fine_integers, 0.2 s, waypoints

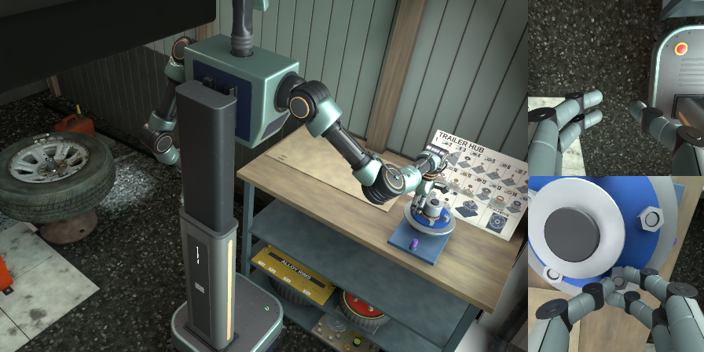R 412 -550 981, 0 -1 -100, -97 -23 0, 0, tips 0 -9 144, 12 14 146, -12 -5 139. L 105 331 658, -2 12 -99, -8 -99 -12, 30, tips 0 24 145, 12 -23 147, -12 -23 147. Base. Camera -906 -780 2028, 64 45 -62, 61 -79 6
41175,-55049,98100,24605,-19504,91,0,0,-917,14353,1152,1391,14635,-1151,-492,13864,10453,33134,65832,-30206,1251,348,2954,0,2399,14542,1152,-2266,14670,-1151,-2265,14670,0,0,0

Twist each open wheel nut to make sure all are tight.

40800,-55562,97709,24503,-19704,18,0,0,1335,13103,1151,-857,13686,-1152,-637,13822,10418,32967,65955,-30178,1248,320,2970,0,2426,14550,1151,-2298,14679,-1151,-2298,14679,0,0,0
